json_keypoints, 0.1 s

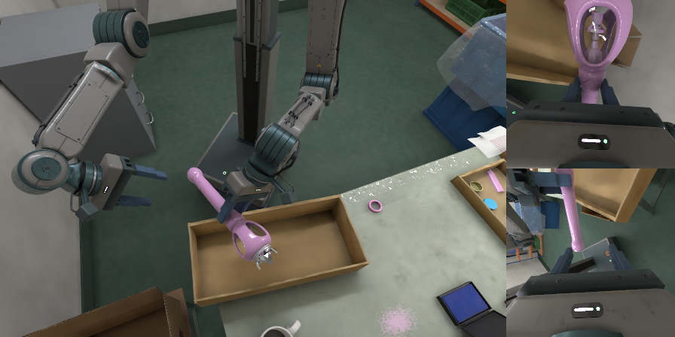R 652 76 980, -47 51 -72, 70 -28 -66, 69. L 623 258 944, 58 -26 -77, 65 -42 63, 37. Camera 812 395 1525, -48 -21 -85, -42 91 2
{"right": {"points": [709.2, 14.5, 1065.4, 621.3, 88.6, 1009.0, 683.2, 63.7, 950.1]}, "left": {"points": [553.8, 289.3, 1036.4, 641.9, 245.7, 962.0, 604.5, 269.9, 925.7]}}

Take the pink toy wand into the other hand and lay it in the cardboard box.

{"right": {"points": [707.6, 23.1, 1066.1, 617.8, 96.0, 1011.3, 680.2, 74.0, 951.9]}, "left": {"points": [588.8, 254.1, 1036.9, 678.0, 209.8, 965.8, 649.1, 229.1, 933.4]}}
